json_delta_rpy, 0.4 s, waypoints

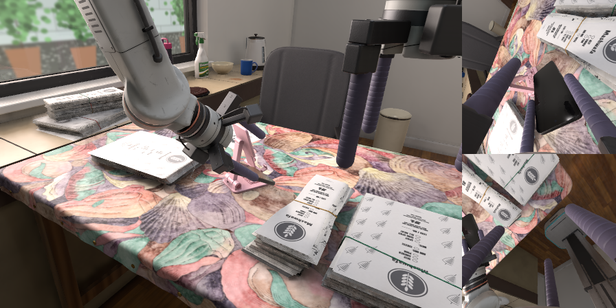R 588 -77 283, 0 0 -100, 0 -100 0, 116. L 735 181 143, 75 -21 -62, -58 -67 -47, 86. Camera 236 -97 414, 77 48 -43, 54 -84 2

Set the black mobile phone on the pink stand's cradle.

{"right": {"position": {"x": -0.1, "y": -0.7, "z": -0.1}, "rotation": {"roll": 0.0, "pitch": -0.1, "yaw": 0.0}}, "left": {"position": {"x": 86.2, "y": -24.9, "z": 45.4}, "rotation": {"roll": 7.8, "pitch": 19.7, "yaw": -3.6}, "grip": 0.66}}
